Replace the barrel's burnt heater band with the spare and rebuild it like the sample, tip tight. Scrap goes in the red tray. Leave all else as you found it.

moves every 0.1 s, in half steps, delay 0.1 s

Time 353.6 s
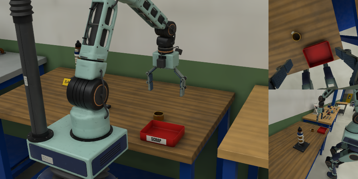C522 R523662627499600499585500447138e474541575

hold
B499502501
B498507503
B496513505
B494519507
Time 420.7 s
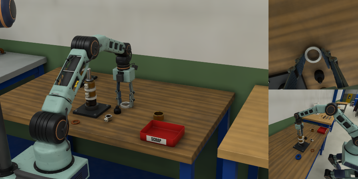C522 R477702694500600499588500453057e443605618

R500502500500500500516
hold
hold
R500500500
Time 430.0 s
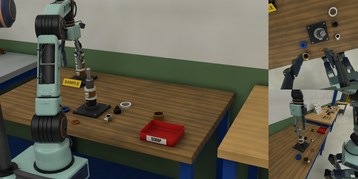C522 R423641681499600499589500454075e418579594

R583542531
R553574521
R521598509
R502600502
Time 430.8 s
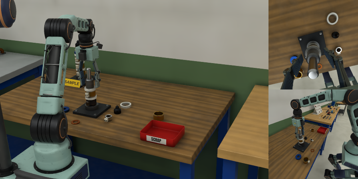C522 R435671685500600499589500454075e422583600

R500510500
hold
hold
R500500500500500500477
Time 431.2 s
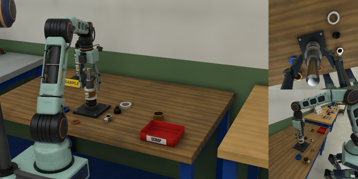C522 R435673685500600499589500453075e422583601

hold
hold
hold
hold
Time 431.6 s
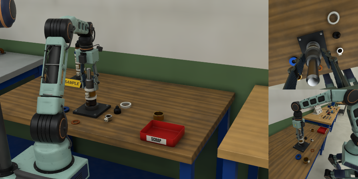C522 R435673685500600499589500454057e422583601

hold
R500500500500500500493
R500500500500500500504
hold
hold
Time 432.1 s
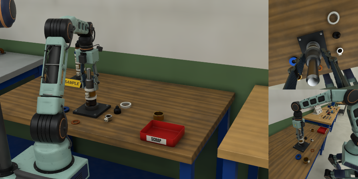C522 R435673685500600499589500454057e422583601

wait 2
R498472500
R498440500
R500416500
R500410500
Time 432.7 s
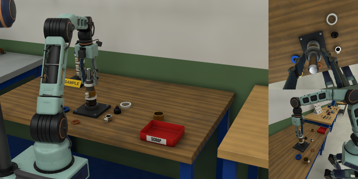C522 R435662685500600500589500454057e422582599

R500406500
R501408494
R508432467
R516462437
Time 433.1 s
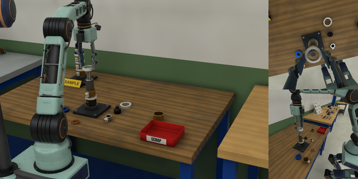C522 R435643683500600499589500454057e422580596

R523484414
R526504408498500500500
R526524406
R524536410
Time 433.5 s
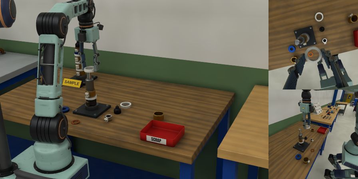C522 R440644663500600500589500454057e420572578

R520554421
R517570431
R515582448
R513590458
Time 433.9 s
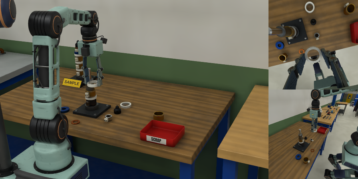C522 R444658648499600499589500454057e418570566

R510594468
R508598471
R506596471
R506594473
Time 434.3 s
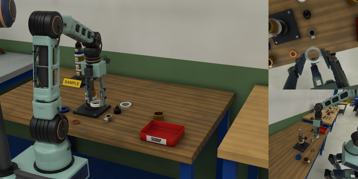C522 R446679641499600499589500454057e419570568

R505592479
R505584489
R501566496
R500546498
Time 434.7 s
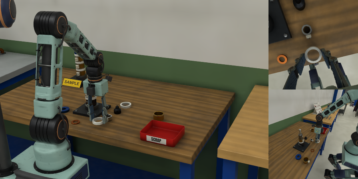C522 R447698638499600499588500453057e422572575

R500528500
R500518500
R500508500
hold
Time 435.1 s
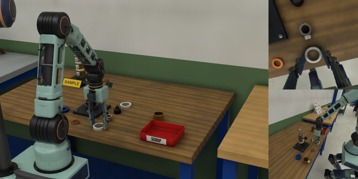C522 R447701638500600499589500453057e423573578

hold
R500500500
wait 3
R500500500500500500516
hold
hold
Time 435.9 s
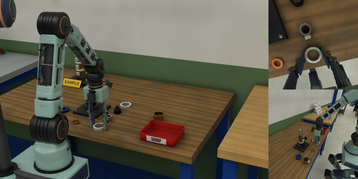C522 R447702638500600499589500453063e423573578

hold
hold
hold
R500492500
R500470500
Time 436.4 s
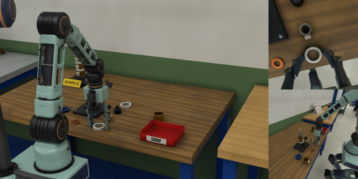C522 R447701638500600499589500453073e423573577

R498442502
R497416506
R496400515500500500494
R493394523
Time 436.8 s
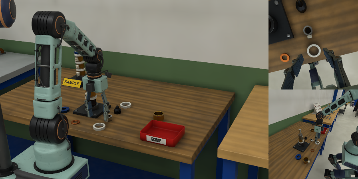C522 R447684640500600500589500454071e420570568

R492398527
R492398531
R492398533
R489400540
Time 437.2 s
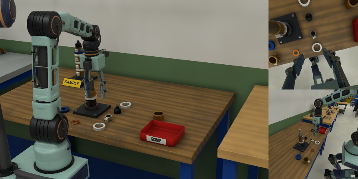C522 R445661646500600499589500453067e418570565

R487408550
R483420567
R479442582
R475464596
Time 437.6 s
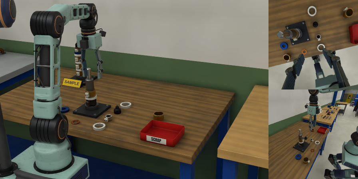C522 R441644660500600499589500454067e420572575

R472484605
R472500609
R475524596
R484564565
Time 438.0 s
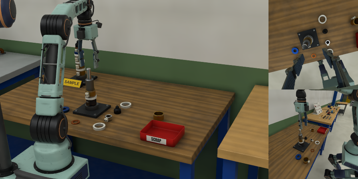C522 R436643681500600498589499454067e422580595

R492594531
R498608514
R499606506
R500594500
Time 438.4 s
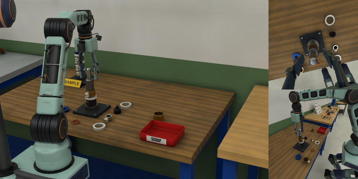C522 R434664685500600498589500454067e422583600

R502578498
R502556500
R500532502
R500514500
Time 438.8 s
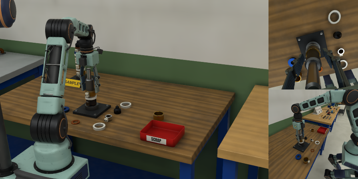C522 R435677685500600499589500453067e423584602

hold
R500500500
R500500502500500500477
hold
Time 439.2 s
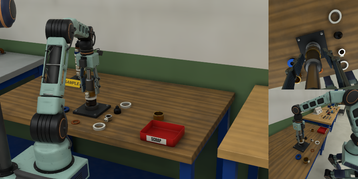C522 R435678685500600499589500454066e423584602

R500500500
hold
hold
hold
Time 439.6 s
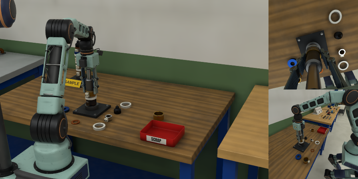C522 R435678685500600499589500454049e423584602

R500500498500500500493
hold
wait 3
R500474498
R500446498
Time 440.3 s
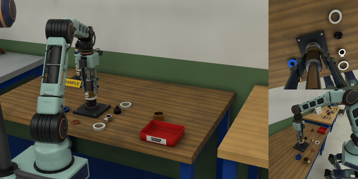C522 R435678685500600499589500454049e423584601

R500416498
R500400500
R500396500
R500400498
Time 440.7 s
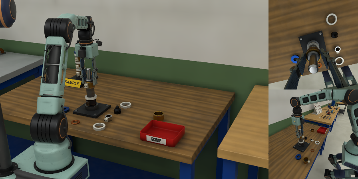C522 R435660686500600499589500454049e422582599

R500400498
R504410497
R533442488
R565470475
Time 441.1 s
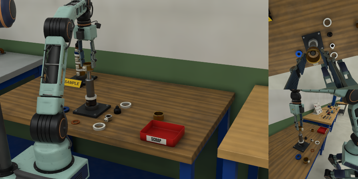C522 R436640685500600499589500454049e423582599

R590488466
R598502461
R602516460
R602524460498500498500
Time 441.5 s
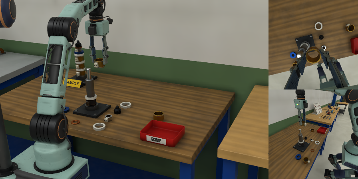C522 R455638677499600499589500454049e429581594

R594540465
R583560469
R567578473
R554590479
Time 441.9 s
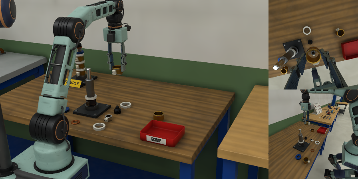C522 R474649670499600498589500454049e435581593

R542596484
R538602485
R536602485
R534600485
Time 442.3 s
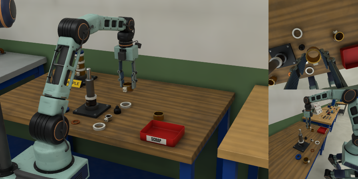C522 R484671666499600498589500454049e439583594

R527600490
R519592493
R508574497
R502552498
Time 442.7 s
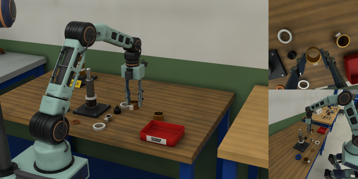C522 R489692664499600498589500454049e444588599

R500530500
R500520500
hold
hold
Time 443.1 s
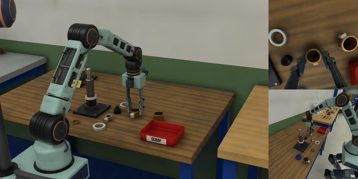C522 R489698664500600499589500454049e445589600

R500500500
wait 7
R500500500500500500516
hold
hold
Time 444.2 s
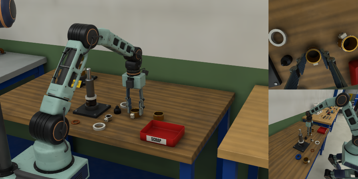C522 R489698664500600499589500454057e445589600

hold
hold
R500486500502500498500
R498466498508500497500
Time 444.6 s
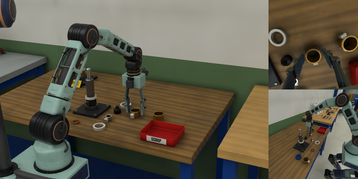C522 R489697664500600499589499454065e444588599

R484444498511500494500
R464428499515500492510
R440428502519500489500
R420444503519500491500
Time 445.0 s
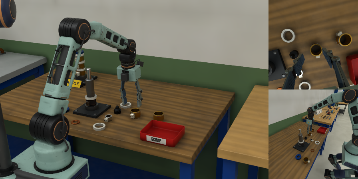C522 R482683664506599511588499453075e435579588

R408456504517500492500
R406460505517500492500
R406460505517500492500
R406460505517500492500
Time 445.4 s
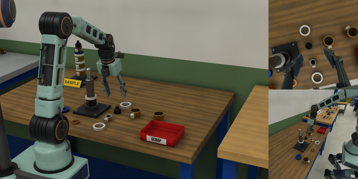C522 R462674665513596524588500453075e422571573

R406462507519498491500
R404466509519498491500
R405476517519500491500
R403490529517500492500
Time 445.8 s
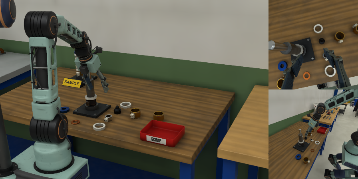C522 R441667667520590538589499454075e415569561

R427510540513500494500
R457528552510500497500
R486536548
R505530536502500500500
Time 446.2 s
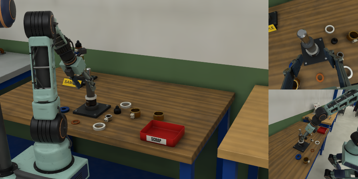C522 R430672677524587544588499453075e415570568

R509516519
hold
hold
hold
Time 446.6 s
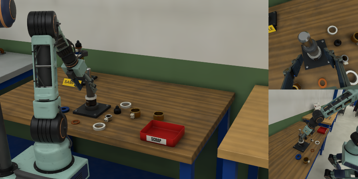C522 R431674679524586545588499453075e415570571

R503504504
R508524513
R513542522
R513546524
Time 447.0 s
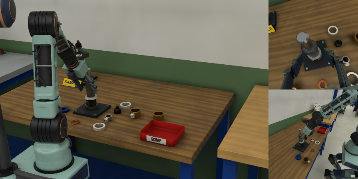C522 R433678682524586544588499453075e416572576

R511534519
R508518511
hold
R500502500
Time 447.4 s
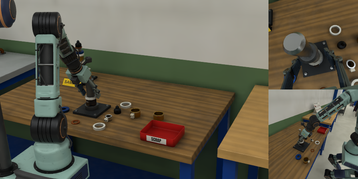C522 R435683685524586544588499453075e417573581

R500500500500500500477
hold
R500500500
hold
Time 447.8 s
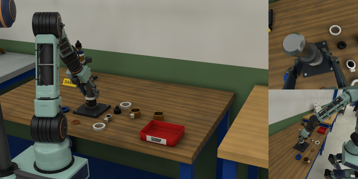C522 R435683685524586544588499453057e417573581

hold
hold
R500500500500500500493
R500500500500500500504
hold
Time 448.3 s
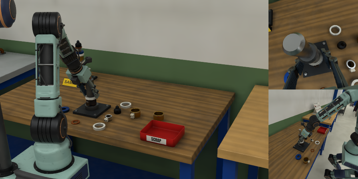C522 R435683685524586545588499453057e417573580

hold
hold
hold
R500472500
R500440500
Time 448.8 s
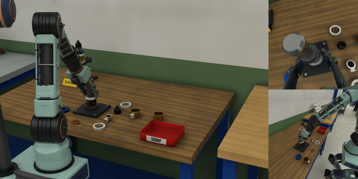C522 R435681685524586545588499453057e417573579

R500414500
R500406500
R500402500
R500400500
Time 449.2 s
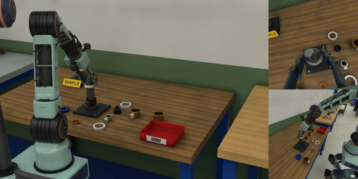C522 R435661685524586545589500454057e416570571

R500402500
R496406503
R474432520
R451466541
